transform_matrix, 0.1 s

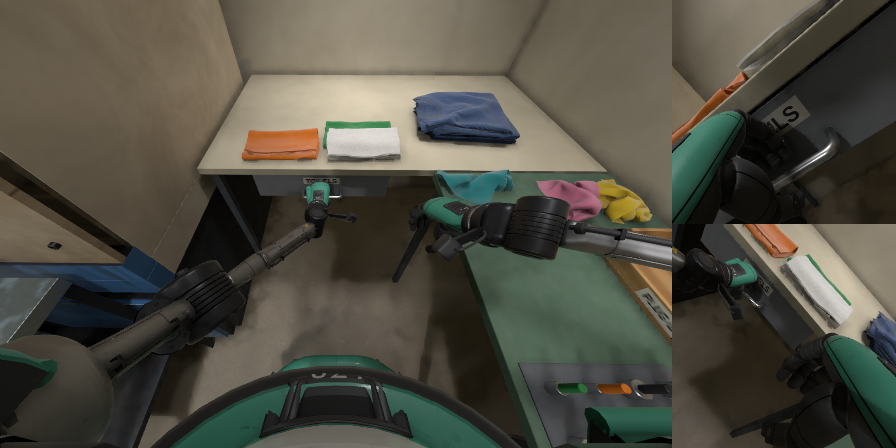R 380 -189 927, 8 2 -100, 94 33 9, 41, tips 15 19 125, 21 75 125, 4 75 125, -13 76 122, -27 77 109. L 676 42 739, 57 0 -82, -82 0 -57, 32, tips 15 -23 124, 21 -70 125, 4 -70 125, -12 -71 122, -27 -73 110. Base. Head 0 49. Camera 112 0 1334, 60 0 -80, 0 -100 0
right matrix: -0.327 0.941 0.082 0.380 0.945 0.326 0.024 -0.189 -0.004 0.085 -0.996 0.927; gripper: 0.041; thumb: 0.015 0.019 0.125; index: 0.021 0.075 0.125; middle: 0.004 0.075 0.125; ring: -0.013 0.076 0.122; little: -0.027 0.077 0.109
left matrix: 0.002 -0.824 0.567 0.676 -1.000 -0.002 0.000 0.042 0.001 -0.567 -0.824 0.739; gripper: 0.032; thumb: 0.015 -0.023 0.124; index: 0.021 -0.070 0.125; middle: 0.004 -0.070 0.125; ring: -0.012 -0.071 0.122; little: -0.027 -0.073 0.110
base: 0.000 0.000 0.000
head: 0.001 0.851

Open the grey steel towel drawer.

right ring: -0.013 0.075 0.122
left matrix: 0.002 -0.824 0.567 0.681 -1.000 -0.002 0.001 0.042 0.000 -0.567 -0.824 0.731; middle: 0.004 -0.070 0.126; ring: -0.012 -0.070 0.122
